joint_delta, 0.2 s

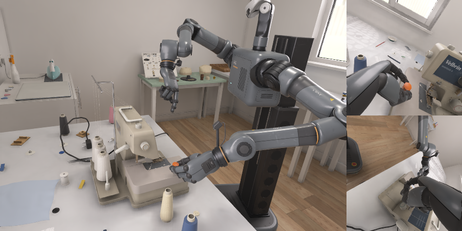R joints 113 33 -92 96 116 -50 -45, 516 145 1000, 41 -11 -91, -42 86 -30, 0, tips 35 77 95, 30 110 121, 6 40 65, -13 38 60. L joints -40 67 14 121 47 -20 97, 491 447 874, 55 -64 -53, -66 -73 18, 8, tips 18 -28 124, 25 -60 125, 6 -45 64, -14 -42 56. Torso joints 594. Base. Camera 605 1051 1312, -14 -91 -38, -99 12 6

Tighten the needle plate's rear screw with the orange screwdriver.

R500500500501500500500500t500500500i500499500m500500500r500500500 L386601560499613588438492t502489497i499510496m500500500r500501501 B500500500
